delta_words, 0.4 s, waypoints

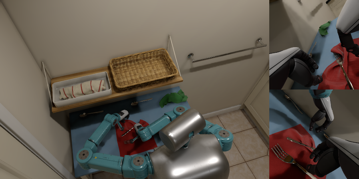R -20 1326 631, 0 100 0, -27 0 96, 18, tips 15 30 124, 21 63 125, 4 63 125. L -111 1315 742, 8 99 12, -52 14 -84, 20, tips 15 -29 125, 21 -64 125, 4 -64 125. Base. Camera 1386, -3 79 61, 100 3 0

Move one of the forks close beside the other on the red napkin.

R right 32 up 12 away 30 tipaway 0 open 1t500500500i500501500m500500500 L right 3 up 1 near 9 tipnear 2 ccw 12 tipleft 1 open 1t500500500i500501500m500501500 B500500500
